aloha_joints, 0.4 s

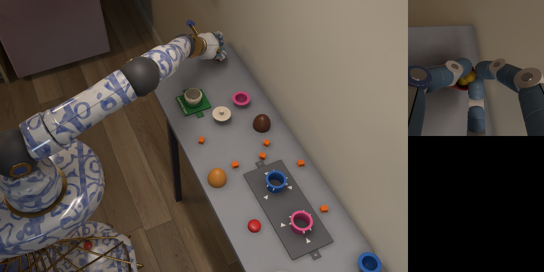R joints -15 74 43 67 58 -19 -36, 676 485 62, 60 53 -60, 80 -47 39, 8, tips 0 -14 146, 7 4 144, -12 7 146. Torso joints 541. Base. Camera 348 -670 1181, 14 57 -81, 97 -23 0
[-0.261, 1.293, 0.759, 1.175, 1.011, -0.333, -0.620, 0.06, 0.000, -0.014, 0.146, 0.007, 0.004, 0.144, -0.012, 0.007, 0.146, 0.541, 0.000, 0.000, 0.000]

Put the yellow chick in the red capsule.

[-0.261, 1.296, 0.761, 1.175, 1.004, -0.335, -0.616, 0.03, 0.000, -0.011, 0.146, 0.007, 0.004, 0.144, -0.011, 0.005, 0.146, 0.541, 0.000, 0.000, 0.000]
